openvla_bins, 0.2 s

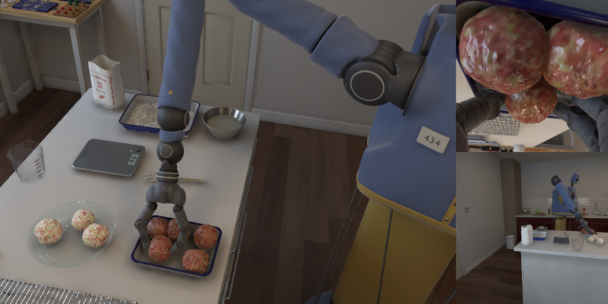R -187 260 1177, -9 100 1, 100 9 -1, 53, tips 0 -39 177, 15 37 179, -15 37 179. Base. Camera 1890, 6 -78 -62

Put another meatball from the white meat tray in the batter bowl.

128 127 127 128 128 128 65 128 132 128 128 125 128 128 125 128 128 128 128
